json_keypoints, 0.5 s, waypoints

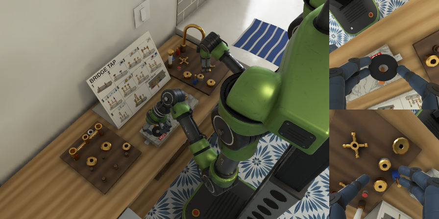R 494 -309 117, 0 0 -100, -69 72 0, 52, tips 0 -35 145, 12 34 147, -12 34 147. L 429 148 120, -1 -1 -100, 59 81 -1, 46, tips 0 32 145, 12 -31 146, -12 -32 146. Base. Camera -10 644 1262, 35 -44 -83, -78 -62 0
{"right": {"points": [493.7, -308.9, 237.1, 518.5, -334.5, 117.0, 469.0, -282.9, 117.1], "thumb": [0.0, -35.0, 145.5], "index": [11.5, 33.7, 146.6], "middle": [-11.5, 33.7, 146.6]}, "left": {"points": [429.8, 149.3, 240.4, 448.1, 174.9, 120.0, 409.3, 121.5, 120.8], "thumb": [0.0, 31.7, 144.8], "index": [11.5, -30.7, 146.5], "middle": [-11.5, -32.0, 146.2]}, "base": [0.0, 0.0, 0.000]}

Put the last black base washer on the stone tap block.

{"right": {"points": [494.3, -309.4, 236.6, 519.3, -334.9, 116.6, 469.7, -283.2, 116.6], "thumb": [0.0, -35.2, 145.5], "index": [11.5, 34.0, 147.0], "middle": [-11.5, 34.0, 147.0]}, "left": {"points": [469.3, 118.1, 225.9, 485.1, 138.3, 105.8, 454.6, 96.9, 105.9], "thumb": [0.0, 20.4, 142.3], "index": [11.5, -22.6, 145.0], "middle": [-11.5, -22.2, 144.3]}, "base": [0.1, 0.0, 0.000]}
